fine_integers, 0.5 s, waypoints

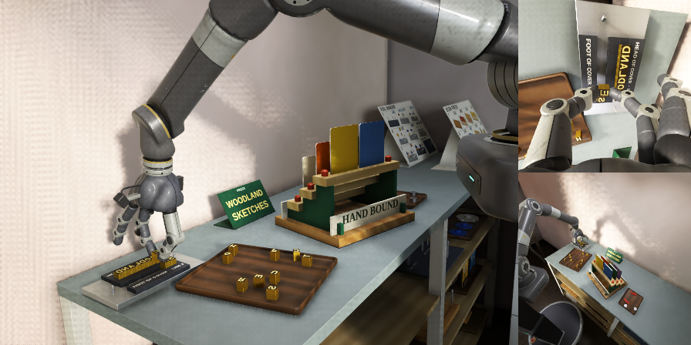R 755 -33 950, 15 -7 -99, 91 -39 17, 14, tips 0 -21 175, 30 97 175, 0 17 178, -30 100 174. Base. Camera 293 763 1297, 27 -94 -21, -96 -26 -5
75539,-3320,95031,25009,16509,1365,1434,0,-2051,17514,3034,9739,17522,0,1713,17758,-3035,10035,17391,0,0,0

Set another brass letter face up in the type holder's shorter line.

75457,-3260,94811,25025,16442,1438,0,0,-1191,17178,3034,9463,17636,0,307,17245,-3034,9524,17645,3,0,6
